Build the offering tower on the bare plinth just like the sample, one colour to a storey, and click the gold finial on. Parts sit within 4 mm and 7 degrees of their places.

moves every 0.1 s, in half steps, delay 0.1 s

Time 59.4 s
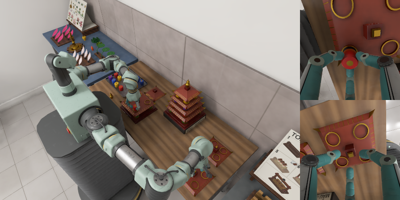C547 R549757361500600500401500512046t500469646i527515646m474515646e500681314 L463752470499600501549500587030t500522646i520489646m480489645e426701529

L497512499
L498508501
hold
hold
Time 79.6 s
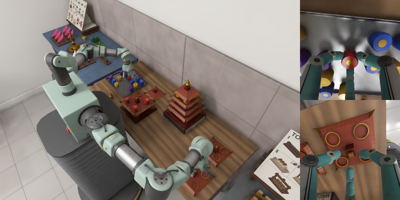C547 R549757361500600500401500512046t500469646i527515646m474515646e500680315 L444769569500600500596500471030t500523646i520488646m481489646e377691553

L506428481
L513414457
L525424423
L534442398
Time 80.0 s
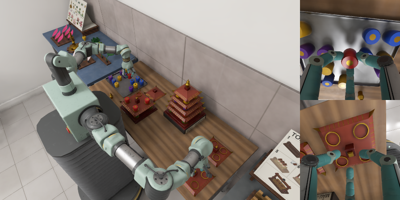C547 R549757361500600500401500512046t500469646i527515646m474515646e500680314 L445758565500600501596500471029t500523646i520488646m481489646e377684554

L542462380
L545472376
L544478374
L543478373
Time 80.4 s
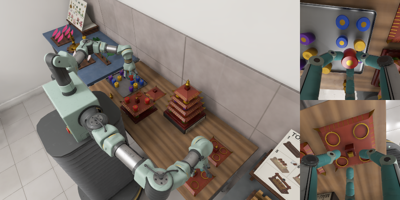C547 R549757361500600500401500512046t500469646i527515646m474515646e500680315 L453751544500600501596500471029t500523646i520488646m480489646e385683553

L543478373
L542478375
L541482381
L537486392
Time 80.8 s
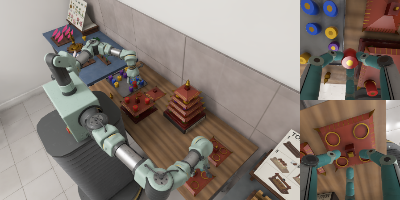C547 R549757361500600500401500512046t500469646i527515646m474515646e500680315 L461748522500600501596500471029t500523646i520488646m480489646e399682549

L529496414
L519504442
L507506471
L501502488
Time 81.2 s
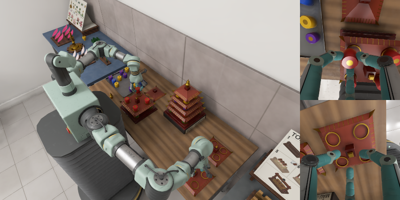C547 R550757361499600500401500512046t500469646i527515646m474515646e500680314 L467748508500600501596500471029t500523646i520488646m480489646e408683545

hold
hold
hold
L498506501i477514487m523512487
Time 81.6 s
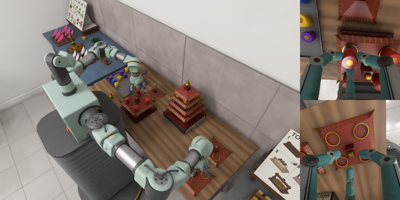C547 R549757361500600500401500512046t500469646i527515646m474515646e500680314 L467748507500600500596500471029t500523646i520488646m480489646e408684545

L498514501
L498520501
L498518501
L498516501
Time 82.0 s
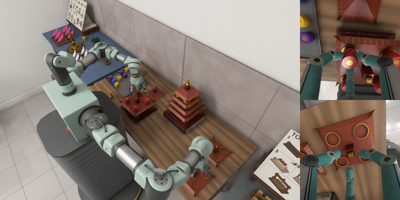C547 R549757361500600500401500512046t500469646i527515646m474515646e500680314 L467751507500600500596500471029t500523646i520488646m481489646e408686544

L497512499
L497508499
hold
hold
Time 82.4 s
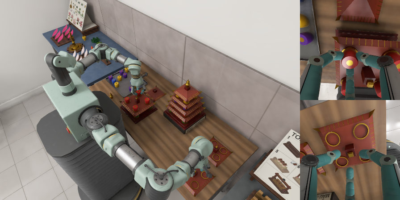C547 R549757361500600500401500512046t500469646i527515646m474515646e500680314 L467753507500600500596500471029t500523646i520488646m481489646e408687544

hold
R496512500 Lt500486493i482511491m518509491
R493528499500498500500 L496496502t500495498i494504498m506503498
R493542499 Lt500501500i501500500m499500500
R496546500 L498492501t500502500i502499500m498499500
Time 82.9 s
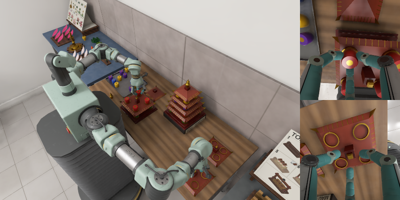C547 R549762361499600500401499511046t500469646i527515646m474515646e500681315 L467753507500600500596500471032t500524646i521488646m480489646e408687544

R497542499 L497476499t500503500i502498500m497498500
R497534499t500504500i497499500m503498500 L493458504i502499500
R497520499t500511500i490495500m510494500 L469448528
R498508501t500511500 L445454554t500501500m498499500
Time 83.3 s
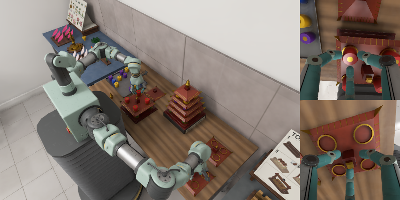C547 R549769361499600500401499511039t500473646i524514646m476514646e502682317 L466747508500600501596500471037t500527646i524487646m477487646e406683545

R496500502t500512500i490494500m510494500 L420476579t500502500i501499500
Rt500501500i498499500m501500500 L409498589m498499500
Rt500505497i495497497m507495496 L405514594
Rt500511493i487493492m514491491 L405520594
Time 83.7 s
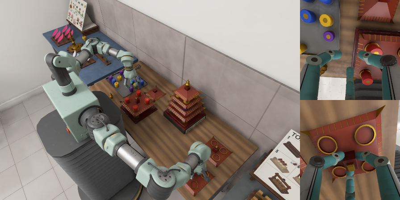C547 R549769361499600500401499511028t500477647i518511647m481511647e502682317 L451746523500600500596500471041t500528646i525486646m475486646e387681552

Rt500511495i489493494m513492493 L406522596
Ri490494495m511492494 L405522594
L405522594
L405524594
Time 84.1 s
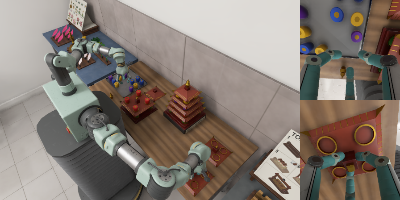C547 R549769361499600500401499511026t500478646i517510646m483511646e502682317 L435750540500600500596500471041t500529646i525486646m475486646e367681555

L406522596
L406522596
L406522596
L407524593
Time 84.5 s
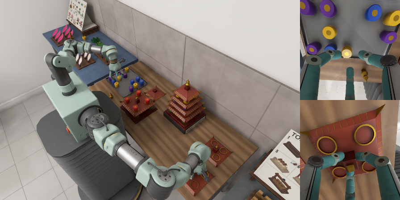C547 R549769361499600500401499511026t500478646i517510646m483511646e502682317 L417755559500600500596500471041t500529646i525486646m475486646e349682553

L411526588
L421526581
Ri491494495m510491494 L438526563
L458524541
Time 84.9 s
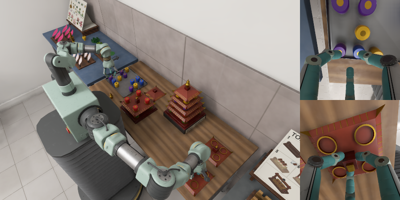C547 R549769361499600500401500511026t500478646i517510646m482511646e502682317 L405759571500600500596500471041t500529646i525486646m475486646e339683550

L479514520
hold
hold
hold
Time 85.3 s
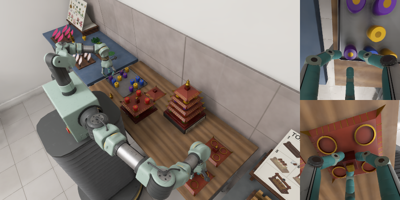C547 R549769361499600500401500511026t500478646i517510645m482510646e502682317 L402761574500600500596500471041t500529646i525486646m475486646e338683550

hold
L497498499
R496486502
R494468506
R482452526i492494496m510490494
R461446555
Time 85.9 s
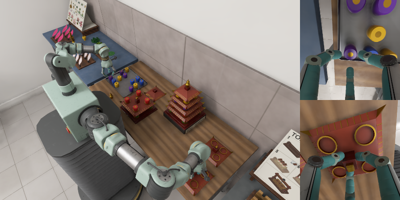C547 R548766362500600500401500511026t500478646i517510645m482510646e501681316 L402761574500600500596500471041t500529646i525486646m475486646e338683550

R442450583t500512495i490493495m512489493
R431458600t500514494i488492494m514489492
R428464607t500515493i486491493m515488491
R427466609e543492550 Le504500503
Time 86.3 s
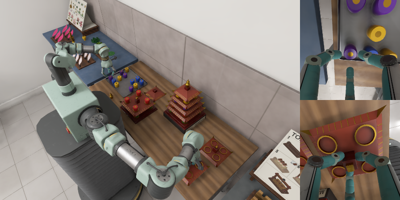C547 R539759376500600500401500511026t500478646i517510645m482510646e504681319 L402761574500600500596500471041t500529646i525486646m475486646e338683550

R425466610i487491493m515488490e548488560
R425466610
R425468610
R427468609
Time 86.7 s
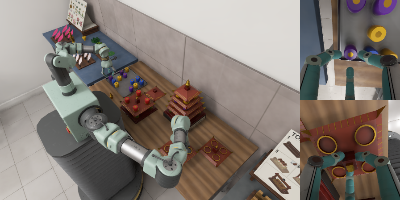C547 R526753396500600500401500511025t500478646i517510645m482510646e513679331 L402761574500600500596500471041t500529646i525486646m475486646e338683550

R426468608 L499498498
R426468608e549490612
R424468609e545486619
R427466609
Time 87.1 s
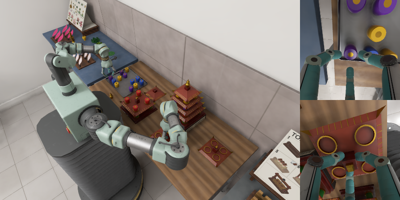C547 R513748416500600499401500511025t500478646i517510645m482510646e521677350 L402762574500600500596500471041t500529646i525486646m475486646e338683550

R426466608
R427466609
R427468609
R426468608
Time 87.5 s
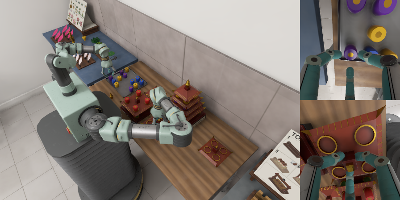C547 R500743436500600500401500511025t500478646i517510645m482510646e526675374 L402761574500600500596500471041t500529646i525486646m475486646e338684550

R426468608t500515493i488491493m514487491
R426468608
R426468608502500499500
R426466608
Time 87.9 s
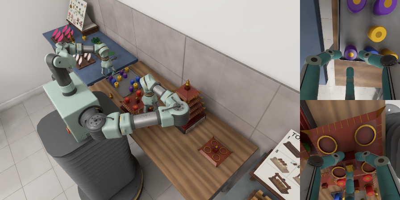C547 R487738455500600499401500511025t500478646i517510645m482509646e524674399 L402762574500600500596500471041t500529646i525486646m475486646e338684550

R428468607
R428470607
R429478604
R433492599
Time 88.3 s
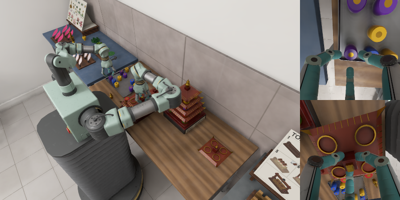C547 R474733475500600499401500511025t500478646i517510645m482509646e515671422 L402762574500600500596500471041t500529646i525486646m475486646e338684550

R445508579
R464522551
R483524523
hold
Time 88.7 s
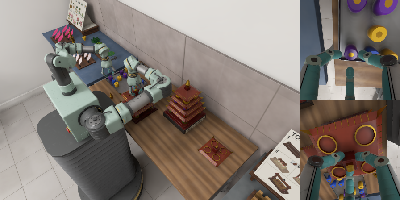C547 R465735489500600499401500511025t500478646i517510645m482509646e508673433 L402762574500600500596500471041t500529646i525486646m475486646e338684550

hold
R500498496i489490493
R498498496
hold
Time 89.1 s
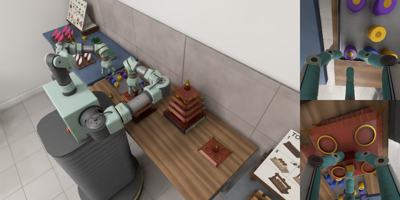C547 R465736489500600500401500511025t500478646i517509645m482509646e508674434 L402761574500600500596500471041t500529646i525486646m475486646e338684550

hold
R500496496
R501496493
hold
